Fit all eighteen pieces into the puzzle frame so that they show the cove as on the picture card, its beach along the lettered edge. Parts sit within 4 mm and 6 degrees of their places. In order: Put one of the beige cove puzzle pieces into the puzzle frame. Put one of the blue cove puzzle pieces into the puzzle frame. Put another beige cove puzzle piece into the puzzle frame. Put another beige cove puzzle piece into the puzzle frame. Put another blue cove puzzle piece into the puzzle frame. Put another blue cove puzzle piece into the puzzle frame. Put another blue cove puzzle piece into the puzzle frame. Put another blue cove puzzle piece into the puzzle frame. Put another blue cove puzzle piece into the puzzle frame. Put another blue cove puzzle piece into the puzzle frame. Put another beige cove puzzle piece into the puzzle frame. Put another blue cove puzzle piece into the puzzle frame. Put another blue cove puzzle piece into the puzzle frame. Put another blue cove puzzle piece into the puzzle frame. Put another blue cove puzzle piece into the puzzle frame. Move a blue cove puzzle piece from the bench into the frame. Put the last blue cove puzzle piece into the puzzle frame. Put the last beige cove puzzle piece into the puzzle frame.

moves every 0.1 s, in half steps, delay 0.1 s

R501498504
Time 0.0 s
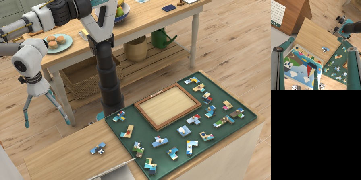C544 R389718445500600500584500554175t500404700i583548700m417548700e318661501

B500503500
B500511500
B499522500
R510492508 B499534500
B499544500
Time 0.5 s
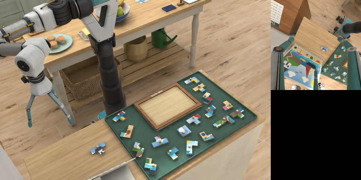C544 R393719448501600501584499554175t500404700i583548700m417548700e322661503

B499552500
B498557500
B498561500
B498564500
B498565500
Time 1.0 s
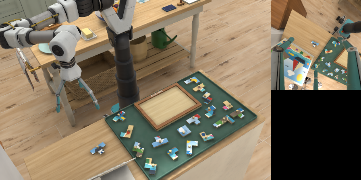C544 R421717466500600500584500554175t500404700i583548700m417548700e346661519

B498564500
B499562500
B499557500
B499550500
B499542500
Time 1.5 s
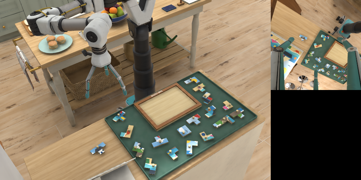C544 R449717485500600500584500554175t500404700i583548700m417548700e374661538

B499533500
B499523500
B499511500
hold
hold
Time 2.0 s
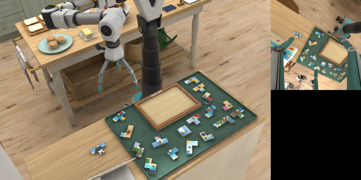C544 R459717493500600500584500554175t500404700i583548700m417548700e387661548

hold
hold
hold
hold
hold
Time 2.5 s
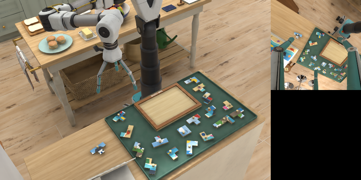C544 R458718492500600500584500554175t500404700i583548700m417548700e387661548

hold
hold
hold
hold
R500498506499498499500
R498500504497496497500
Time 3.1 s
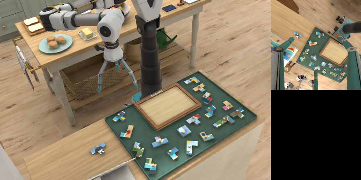C544 R458718492500600500584500554175t500404700i583548700m417548700e387661547

R495502507497492494500
R493506507496488493500
R491508505493484490500
R489512502489480488500
R487514498485476487500
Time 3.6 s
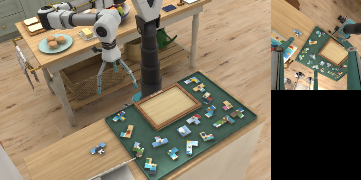C544 R457719492505600498580498560175t500404700i583548700m417548700e384661551

R485516492479476486500
R484514482472474485500
R483514475467474484500
R480512469461472484500
R480508467457472485500
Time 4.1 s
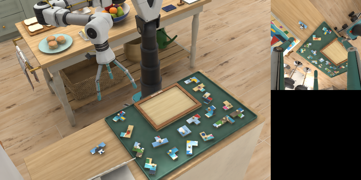C544 R455723487518597481567502574175t500404700i583548700m417548700e375660564

R482504468451468485500
R483496472445466488500
R487490480441462489500
R491482490437458490500
R497474500434456493500
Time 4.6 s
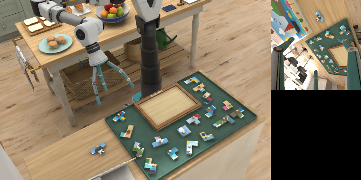C544 R452722479532584457551523583175t500404700i583548700m417548700e369657578

R505466514429454494500
R513454526425456495500
R527440532421456494500
R543416526418460488500
R563386507422464479500e496614558
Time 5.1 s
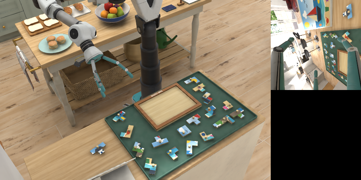C544 R455712480552555434528562573175t500404700i583548700m417548700e364657599

R580360484430468474500e504598502
R598344468442466469500e508560449
R613344470455462468500e512522413
R627356487466454472500e518506395
R634376510475448479500e522500391
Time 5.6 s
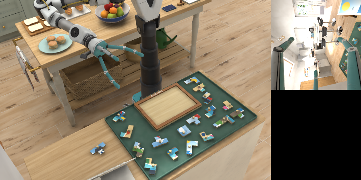C544 R474681477574513435527583548175t500404700i583548700m417548700e364672598

R636408533483442491500e529496387
R635444550493438504500e535492387
R625480557499440517500e539488391
R611512556506444530500e541480397
R594536550510452540500e545474402
